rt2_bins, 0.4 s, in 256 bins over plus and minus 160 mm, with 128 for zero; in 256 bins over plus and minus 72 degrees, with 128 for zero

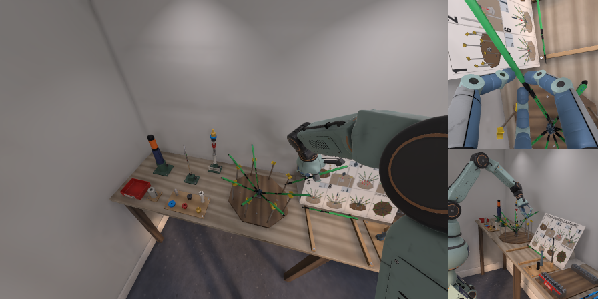R 531 -42 239, 21 -47 -86, -67 57 -47, 19, tips 0 -21 147, 9 5 147, -19 10 147. Base. Camera 54 230 740, 72 18 -67, 24 -97 0

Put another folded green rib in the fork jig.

0 147 191 93 110 127 136 248 128 128 128 128 128 128 128 128 128 128 128 128
